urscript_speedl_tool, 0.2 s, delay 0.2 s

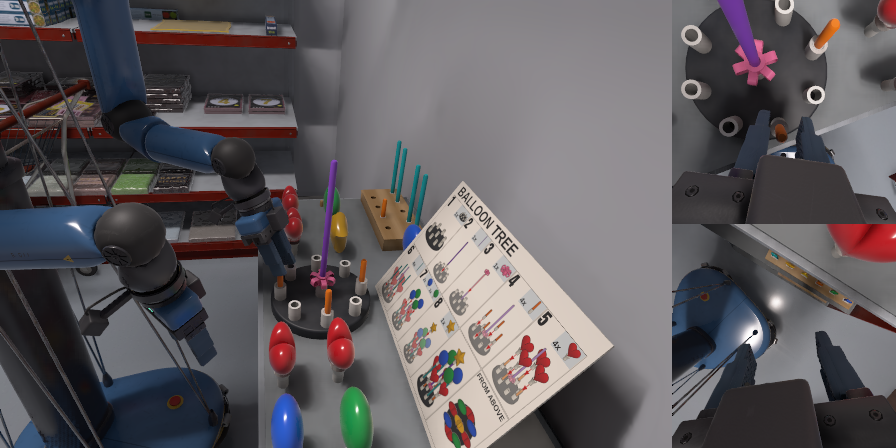R -192 500 443, 15 98 16, 76 -1 -65, 63. L -76 504 648, 40 91 -16, -36 0 -93, 30. Base. Camera 622, 3 53 85, 100 -6 0

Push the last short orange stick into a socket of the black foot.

speedl(in_tool([0.000, 0.000, 0.000, 0.00, 0.00, 0.00]), a=5) # right
rq_move(84) # right
speedl(in_tool([0.048, -0.058, -0.033, 0.00, 0.00, 0.00]), a=5) # left
rq_move(175) # left
set_base([0.000, 0.000, 0.00])
